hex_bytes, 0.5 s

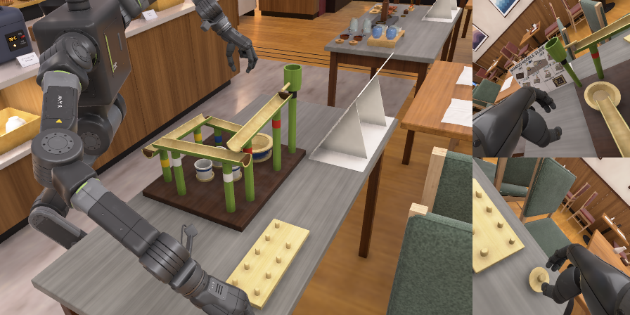R -59 743 528, 0 100 0, 98 0 -17, 30, tips 15 24 124, 24 69 126, 7 70 125, -10 40 66, -21 39 60. L -16 520 1386, 0 100 0, -97 0 25, 37, tips 15 -21 124, 24 -73 125, 6 -73 125, -10 -40 66, -21 -39 60. Base. Camera 801, -3 54 84, 100 6 0

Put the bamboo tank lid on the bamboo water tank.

8157FB93081D802800C0E7FE8298008007BA7F38007D17FF8008008008008008008008008008008008009D9800800800800800800800800800800800800800800800800800800
